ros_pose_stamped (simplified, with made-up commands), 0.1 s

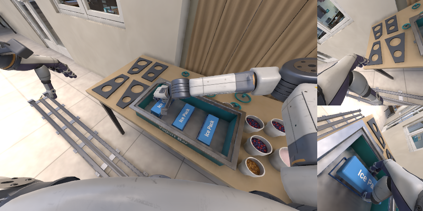R 526 3 71, 29 -18 -94, 50 87 -1, 50, tips 15 13 124, 24 78 125, 6 78 125, -10 43 56, -22 41 51. L 416 384 270, 0 0 -100, -100 0 0, 96, tips 15 12 123, 21 -106 124, 4 -106 125, -13 -107 122, -28 -104 102. Base. Camera 126 5 534, 62 4 -78, 6 -100 0
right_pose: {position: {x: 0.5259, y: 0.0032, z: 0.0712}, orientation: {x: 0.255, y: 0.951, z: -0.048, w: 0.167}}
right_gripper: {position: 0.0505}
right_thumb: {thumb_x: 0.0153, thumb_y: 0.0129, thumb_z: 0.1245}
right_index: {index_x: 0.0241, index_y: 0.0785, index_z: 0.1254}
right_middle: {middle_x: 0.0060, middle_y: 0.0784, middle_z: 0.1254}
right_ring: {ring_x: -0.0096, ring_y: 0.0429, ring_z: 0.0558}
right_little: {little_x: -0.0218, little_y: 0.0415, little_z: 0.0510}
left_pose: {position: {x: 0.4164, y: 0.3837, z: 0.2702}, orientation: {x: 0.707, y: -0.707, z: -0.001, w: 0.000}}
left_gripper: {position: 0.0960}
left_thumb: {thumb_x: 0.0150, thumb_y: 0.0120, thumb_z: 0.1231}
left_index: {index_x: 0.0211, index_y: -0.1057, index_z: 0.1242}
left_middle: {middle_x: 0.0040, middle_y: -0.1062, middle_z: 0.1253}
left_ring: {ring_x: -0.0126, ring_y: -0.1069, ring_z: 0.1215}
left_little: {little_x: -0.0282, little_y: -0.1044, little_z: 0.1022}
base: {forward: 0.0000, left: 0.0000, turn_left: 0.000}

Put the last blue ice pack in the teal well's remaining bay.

right_pose: {position: {x: 0.5253, y: 0.0034, z: 0.0625}, orientation: {x: 0.255, y: 0.951, z: -0.047, w: 0.168}}
right_gripper: {position: 0.0355}
right_thumb: {thumb_x: 0.0163, thumb_y: 0.0370, thumb_z: 0.1204}
right_index: {index_x: 0.0231, index_y: 0.0665, index_z: 0.1234}
right_middle: {middle_x: 0.0058, middle_y: 0.0669, middle_z: 0.1224}
right_ring: {ring_x: -0.0102, ring_y: 0.0424, ring_z: 0.0560}
right_little: {little_x: -0.0214, little_y: 0.0415, little_z: 0.0510}
left_pose: {position: {x: 0.4157, y: 0.3837, z: 0.2706}, orientation: {x: 0.707, y: -0.707, z: 0.000, w: 0.000}}
